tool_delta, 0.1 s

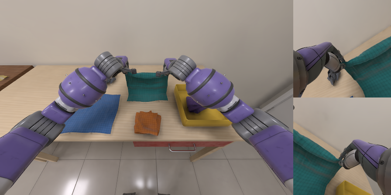R 110 326 480, 0 92 40, -1 -40 92, 0, tips 16 44 122, 21 57 125, 4 54 124, -12 51 121. L -114 313 478, 0 92 40, 0 40 -92, 0, tips 15 -43 121, 20 -58 124, 4 -57 124, -12 -55 122. Base. Head 0 48. Camera 1292, 0 74 67, 100 0 0

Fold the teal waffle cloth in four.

R500508517501501500500t501509497i500492497m500498499r500500500 L500492517499500500500t501494498i500506498m500501500r500500500 B500500500
